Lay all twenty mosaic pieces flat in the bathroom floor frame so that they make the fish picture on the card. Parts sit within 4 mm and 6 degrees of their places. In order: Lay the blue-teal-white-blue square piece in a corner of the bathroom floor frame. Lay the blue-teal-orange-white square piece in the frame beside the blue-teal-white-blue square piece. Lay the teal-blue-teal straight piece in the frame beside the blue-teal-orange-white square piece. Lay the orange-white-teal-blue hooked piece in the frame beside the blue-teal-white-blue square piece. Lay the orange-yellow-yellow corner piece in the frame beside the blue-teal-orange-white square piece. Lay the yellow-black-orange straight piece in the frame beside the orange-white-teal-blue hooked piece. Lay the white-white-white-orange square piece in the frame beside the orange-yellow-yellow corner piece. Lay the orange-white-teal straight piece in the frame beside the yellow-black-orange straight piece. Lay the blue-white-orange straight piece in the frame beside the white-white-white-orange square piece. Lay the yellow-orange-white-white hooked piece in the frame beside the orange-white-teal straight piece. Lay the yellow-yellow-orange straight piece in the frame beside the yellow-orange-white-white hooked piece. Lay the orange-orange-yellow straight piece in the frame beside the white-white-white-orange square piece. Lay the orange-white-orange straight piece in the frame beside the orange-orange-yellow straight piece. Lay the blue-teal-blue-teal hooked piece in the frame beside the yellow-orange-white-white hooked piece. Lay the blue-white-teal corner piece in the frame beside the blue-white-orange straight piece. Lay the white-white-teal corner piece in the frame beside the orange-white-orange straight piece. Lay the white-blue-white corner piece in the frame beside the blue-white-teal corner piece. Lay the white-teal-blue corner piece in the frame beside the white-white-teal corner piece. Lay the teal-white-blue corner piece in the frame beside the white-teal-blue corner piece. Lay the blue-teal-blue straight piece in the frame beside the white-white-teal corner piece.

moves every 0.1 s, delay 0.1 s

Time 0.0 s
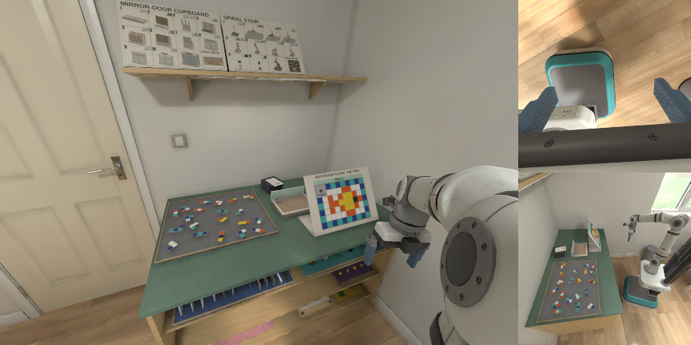C524 R589608335500600500600500494110e539523262 E503524

hold
R500498500
R500495500e500495500
R500490500e500489500
R500485500e500483500
R500480500e500480500
R500476500e500478500
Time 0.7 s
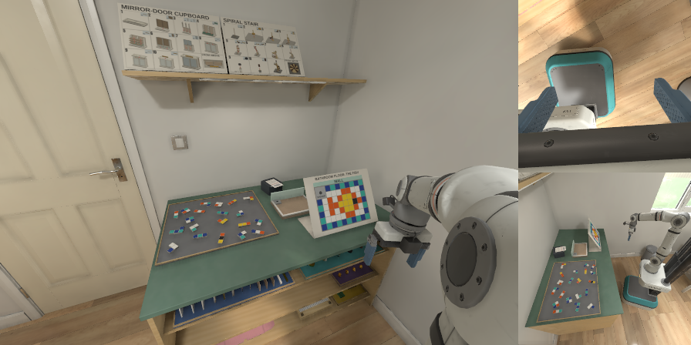C524 R589608335500600500600500494110e539522261 E503524

R500472500e499477499
R500472500e499477499
R500475500e500477500
R500478500e500477500
R500478500e500477500
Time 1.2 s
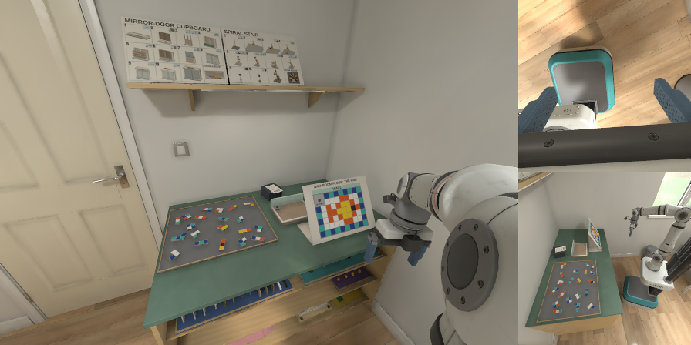C524 R589606335500600500600500494110e539521261 E503524

R500477500e500477500
R500477500e500477500
R500477500e500477500
R500478500e500477500
R500478500e500477500
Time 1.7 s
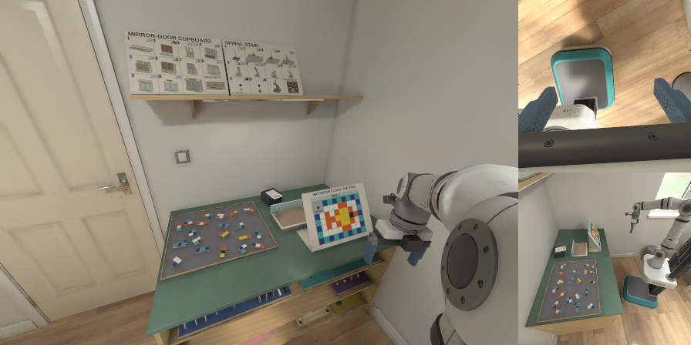C524 R589606335500600500600500494110e539521261 E503524

R500477500e500477500
R500477500e500477500
R500477500e500477500
R500477500e500477500
R500477500e500477500
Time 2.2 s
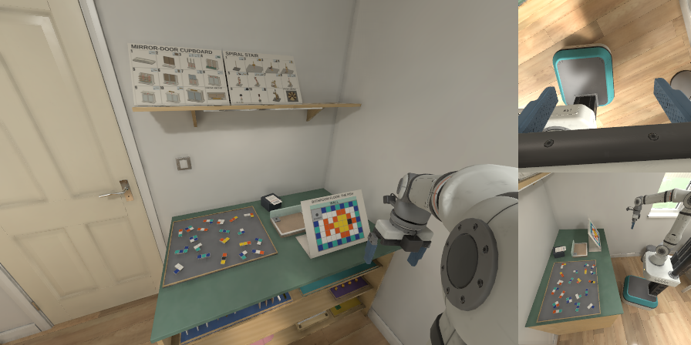C524 R589607335500600500600500494110e539521261 E503524

R500478500e500477500
R500478500e500477500
R500477500e500477500
R500477500e500477500
R500480500e500477501
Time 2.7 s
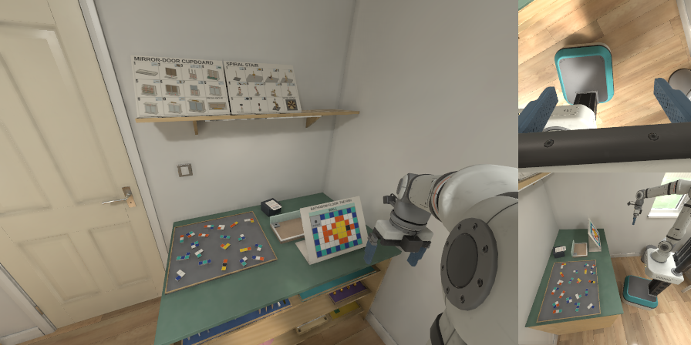C524 R589607335500600500600500494110e539522261 E503524

R500485500e501479501
R500490500e501486501
hold
hold
hold
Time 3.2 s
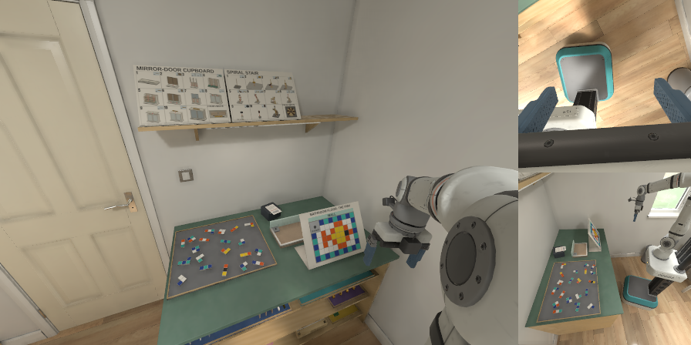C524 R589609335500600500600500494110e539523262 E503524

hold
hold
B502500501
B508500506
B518500513
B528501523
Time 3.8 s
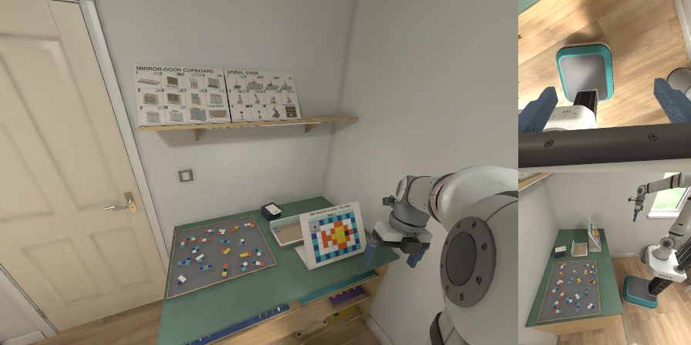C523 R589608335500600501600500494110e539523264 E503524

B537501532
R499500502 B544501539
B549502544
B551502547
B550502548
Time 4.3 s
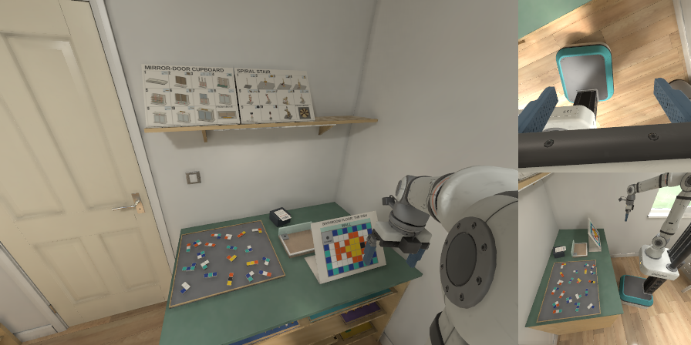C524 R589608335500600500600500494110e539523264 E503524

B547503548
B541504543
B533504536
B524505524
B513506510
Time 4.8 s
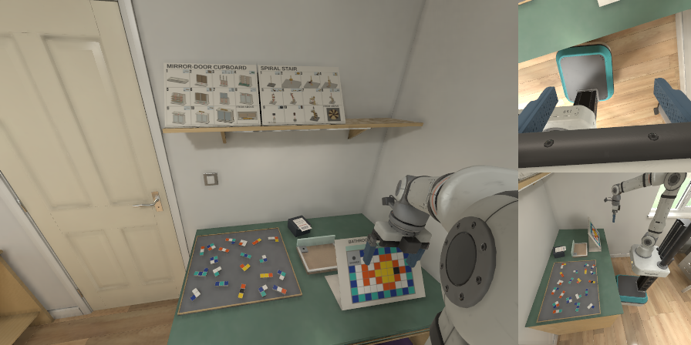C524 R589608335500600500600500494110e539523262 E503524

R501499498 B508507505
B514507515
R500500500 B526508532
B535507540
B536504539
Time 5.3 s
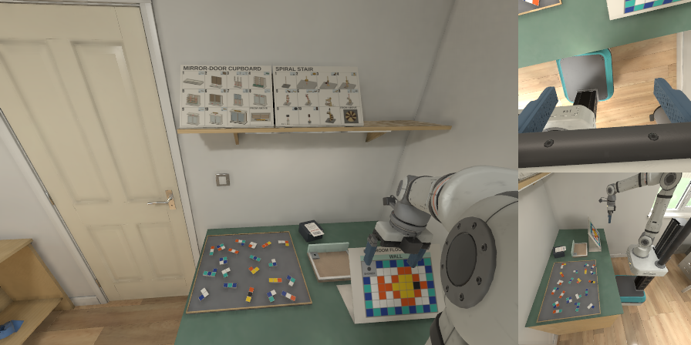C524 R589608335500600501600500494110e540523264 E503524

B532504541
B522505531
hold
R501499497
hold
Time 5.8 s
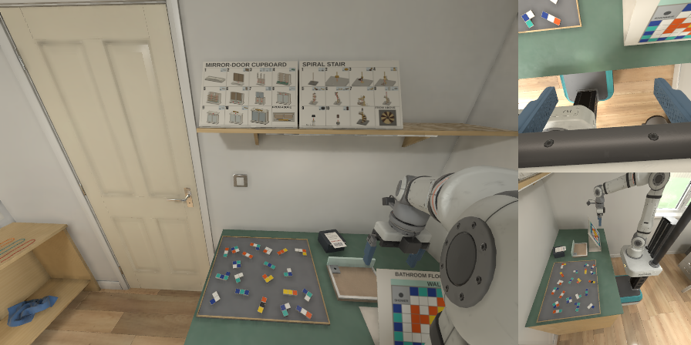C524 R589608335500600500600500494110e539523261 E503524

hold
hold
hold
hold
hold
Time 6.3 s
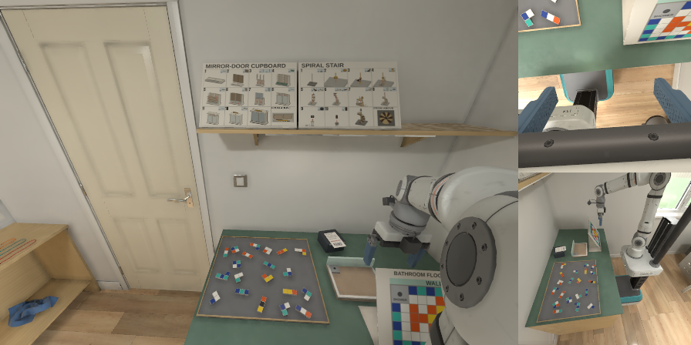C524 R589608335500600500600500494110e539523262 E503524

hold
hold
B500500500
E488508
E461527
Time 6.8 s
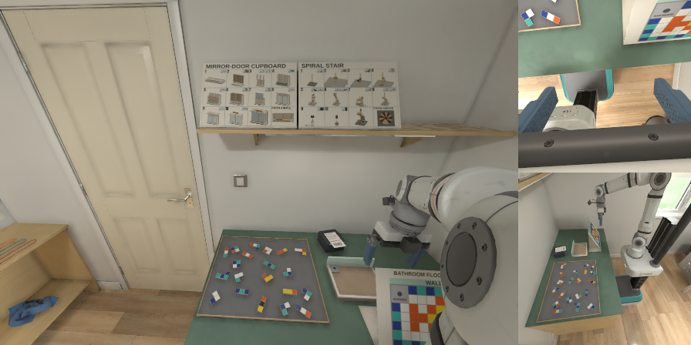C524 R589608335500600500600500494110e539523262 E503524

E427552
E396573
E381584
E384581
E408564
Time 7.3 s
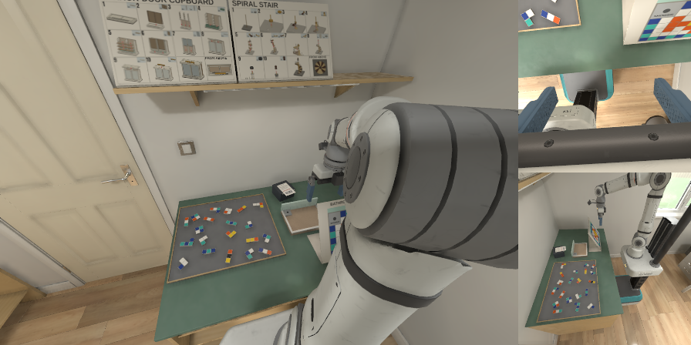C541 R536601366500600500593500535110e521516278 E479541

E443539
hold
hold
hold
hold
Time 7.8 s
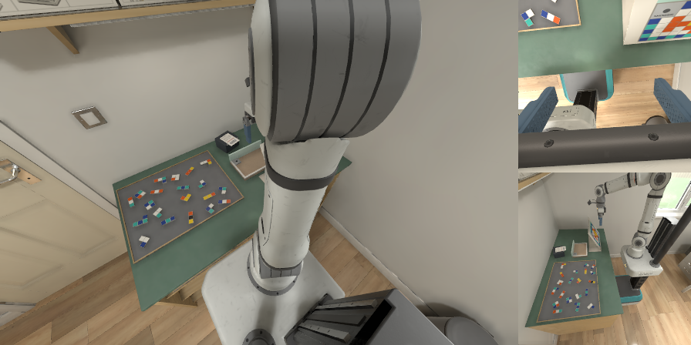C551 R500597374500600500581500558110e507512285 E464551

hold
hold
R492494493
R483487484
R470477472
R461470464
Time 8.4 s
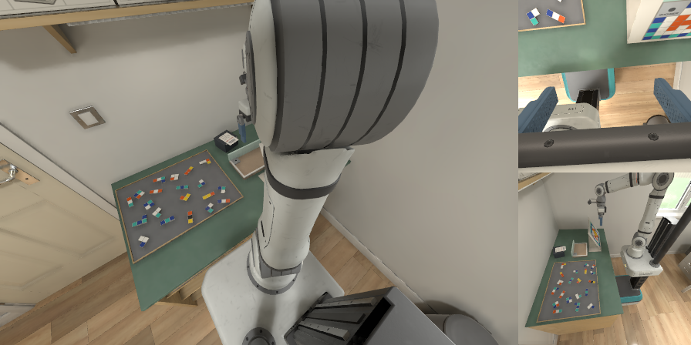C551 R493593368500600501581500558110e508512279 E464551

R455466460
R453465458
R453465458
R453465458
R452464458
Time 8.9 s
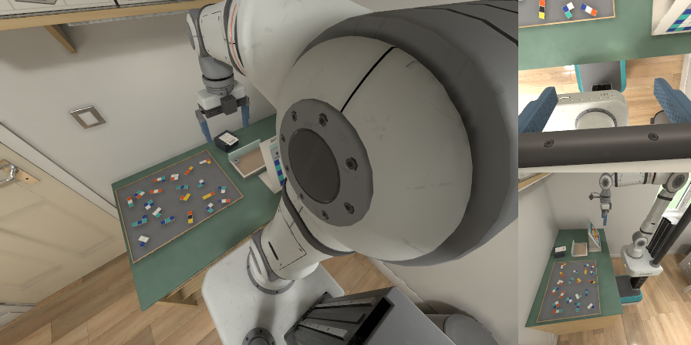C551 R470575347500600501581499558110e515513266 E464551

R452464457
R452465457
R452465457
R451465458
R452465459
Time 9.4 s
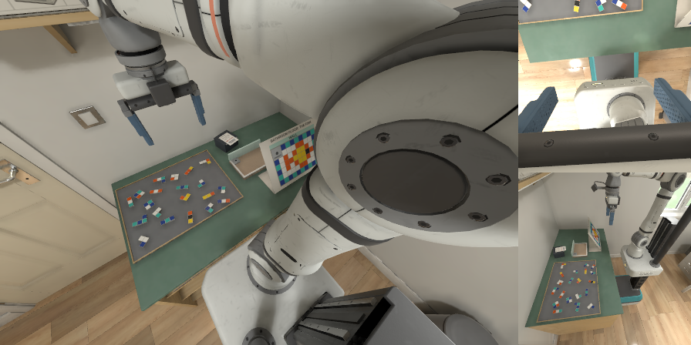C551 R446557326500600501581499558110e519513271 E464551

R457469462
R463473467
R473480476499500500500
R481486484
R490494492
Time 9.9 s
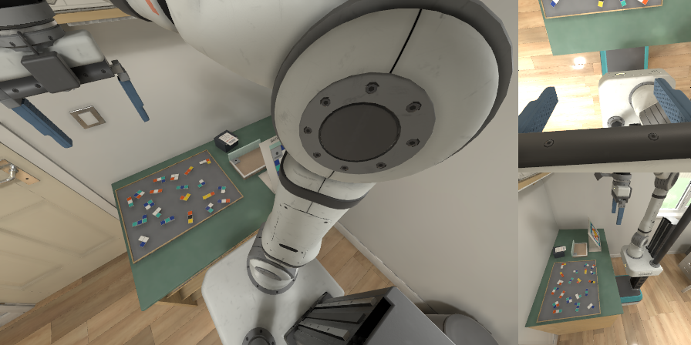C551 R429545311500600501581499558110e512512278 E464551

R496498497
hold
hold
R495507503500500500460
R489517507500500500460
R480533513500499500460
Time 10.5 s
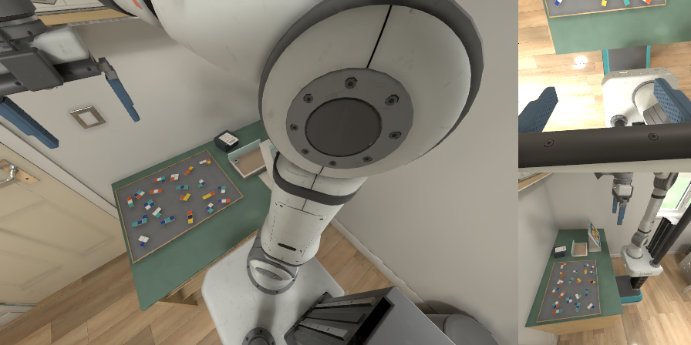C551 R427546311500600500581500558110e510512279 E464551

R473546517500499500460
R469555520500498500460
R468558521500498500463
R468559521500498501500
R468559520500498501500
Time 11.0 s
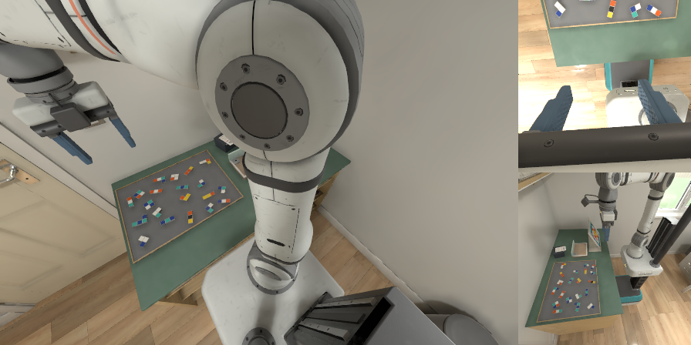C551 R413571320501600500580499561065e496513285 E464551

R468559520500497501500
R467559521500497500500
R467560521500497500500
R467560521501497501500
R467559520501497501500
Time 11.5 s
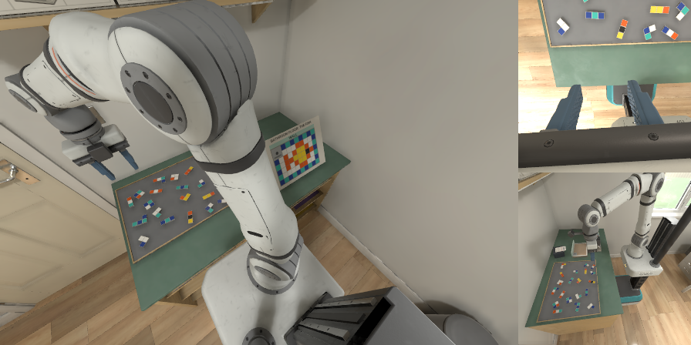C551 R397602330501600499577500564051e475519295 E464551

R467558520500497501500
R467559521500497501500
R467560522500497501500
R467559521501497501500
R467559521501497501500
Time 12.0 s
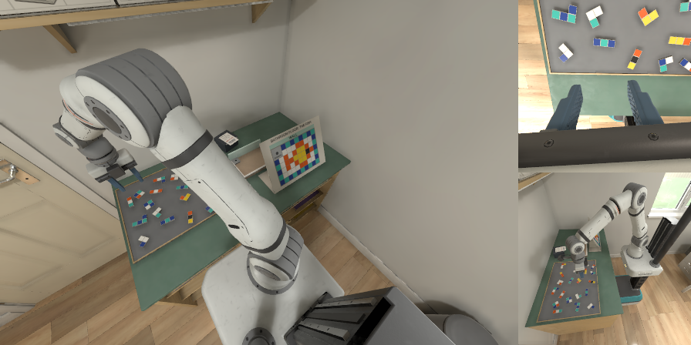C551 R380632341501600499573500568051e452533307 E464551

R467559521
R467559521500498500500
R467559520500497501500
R467560520500497501500
R469561519500498501500
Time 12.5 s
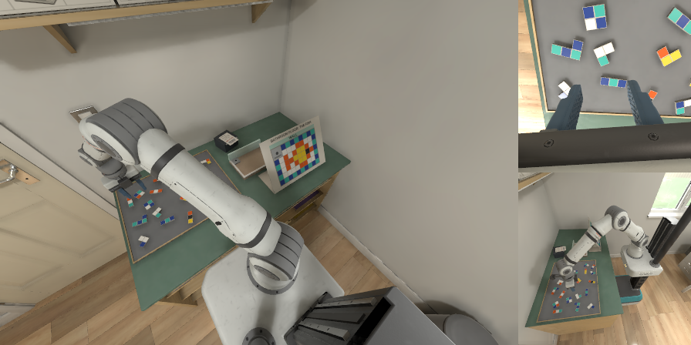C551 R364662351501600499570500571051e433557318 E464551

R472561518501498501500
R479556513501498501500
R486549509
R492537505500499501500
R496526503
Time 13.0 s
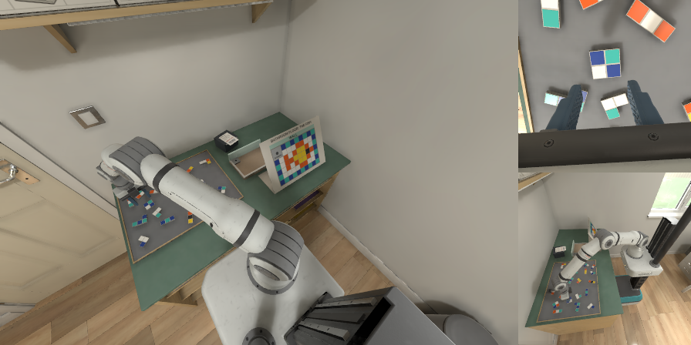C551 R353690358501600500568500573051e422583324 E464551

R498512501
hold
hold
hold
R501506501
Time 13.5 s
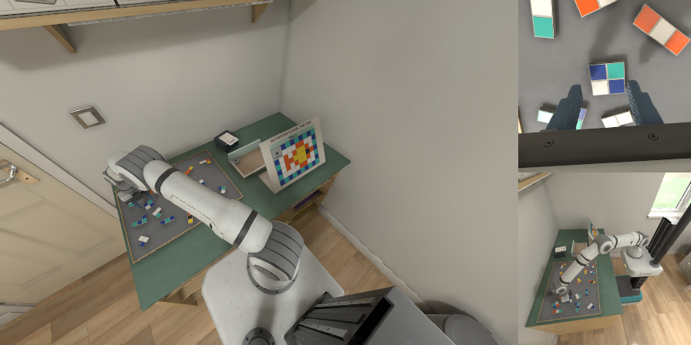C551 R352695359500600499568500574051e421585324 E464551

R502511502
R502515502
R500513502
R500510500
R500506500
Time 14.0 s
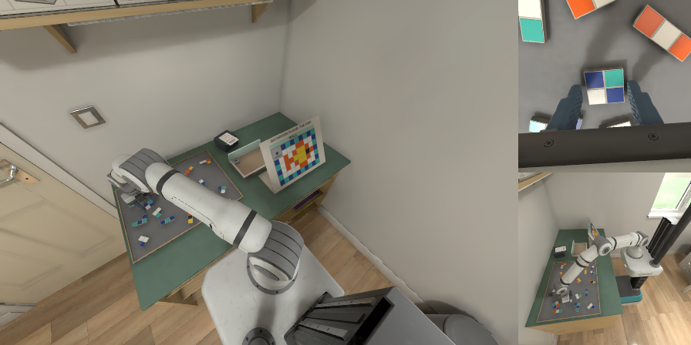C551 R352701360500600499568500574051e421590325 E464551

hold
R500500500
R500499500501500500489
hold
hold
hold
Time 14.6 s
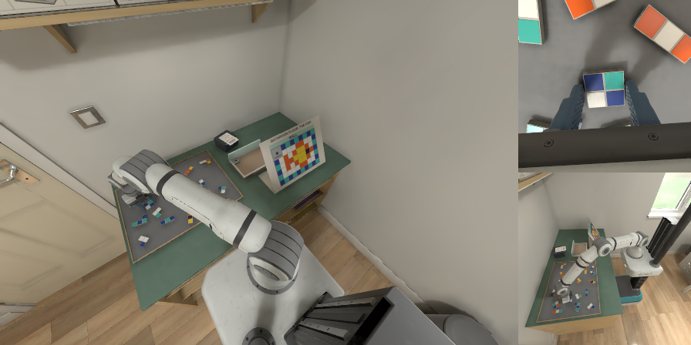C551 R352701360500600500568500574043e421590325 E464551

hold
hold
R502488501
R507476504
R523467513
R541469523499501500500
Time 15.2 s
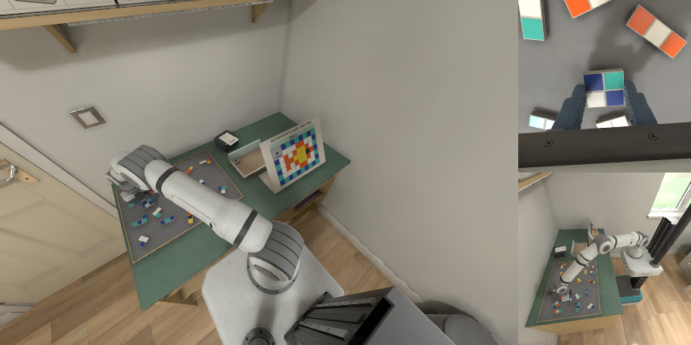C551 R356694362500600500568500574043e424582326 E464551

R554477531499502500500
R560487534
R563493535500502499500
R563494536500503499500
R563495536
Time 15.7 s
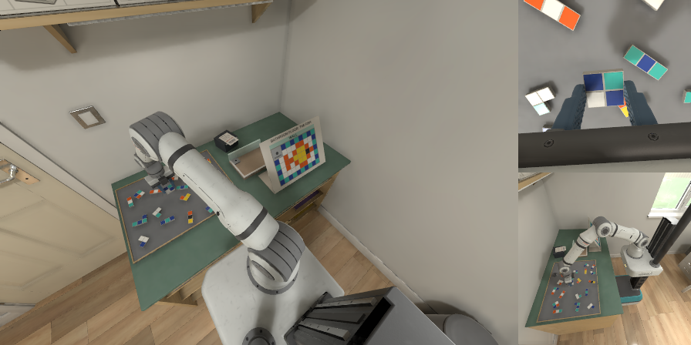C551 R386686379500600500570500571043e439565336 E464551

R563495536500502500500
R563495536500503500500
R563495536500503499500
R562495537500503499500
R561495538
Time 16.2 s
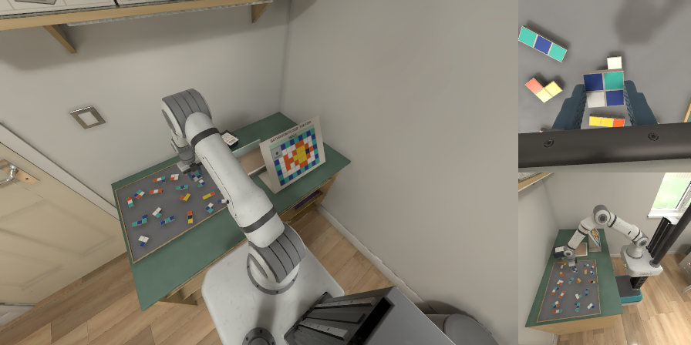C551 R418684397500600499574501568043e457558347 E464551

R560495540501503500500
R559496540
R558495542500503499500
R558495543500503499500
R557495545500503500500
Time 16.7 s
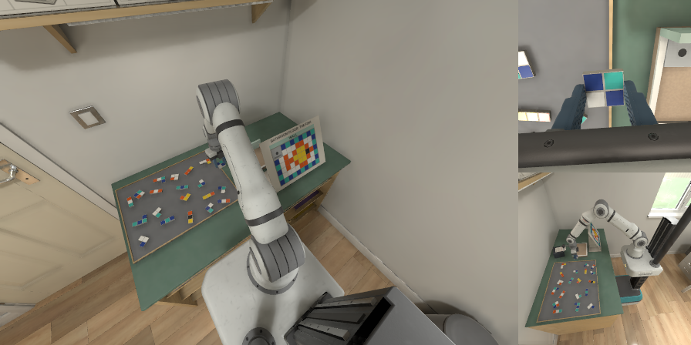C551 R448682418500600500577500564043e475558358 E464551

R557496544500502500500
R557495545500502500500
R557496544501502499500
R557495545501502499500
R555496543500502500500
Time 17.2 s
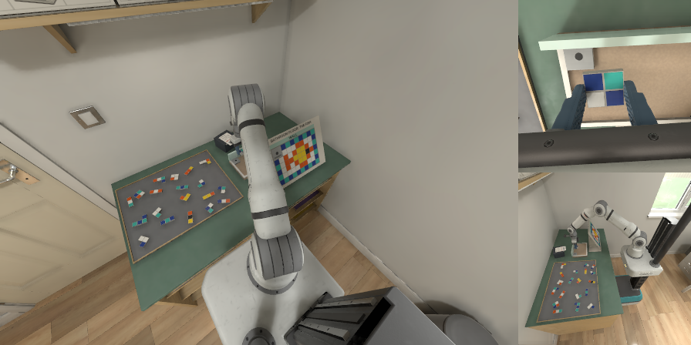C551 R477679441500600500579500561043e491566368 E464551

R550496539500502500500
R543497533
R530499525501501499500
R519502517
R509502508
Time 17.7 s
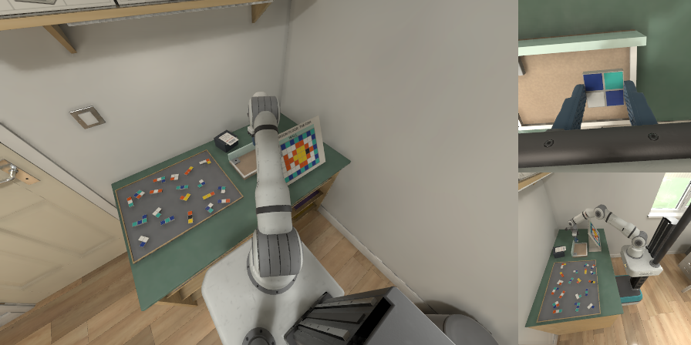C551 R496679456500600500580500560043e502578374 E464551

hold
hold
hold
R501505502
R503512504
